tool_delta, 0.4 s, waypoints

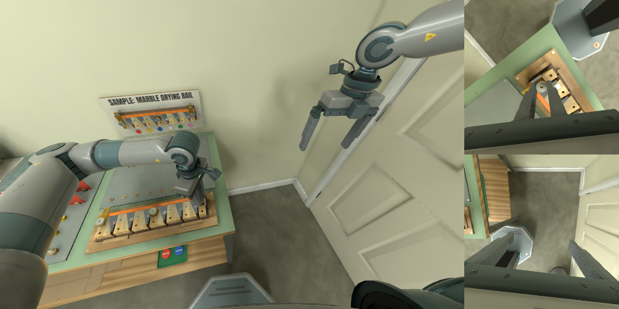R 290 327 361, 0 100 0, 100 0 7, 128. L -121 527 283, 0 100 0, -26 0 -97, 23. Base. Camera 604, 0 72 70, 100 0 0

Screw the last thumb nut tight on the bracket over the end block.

R500500500500500500500 L498500511500500499477 B500500500
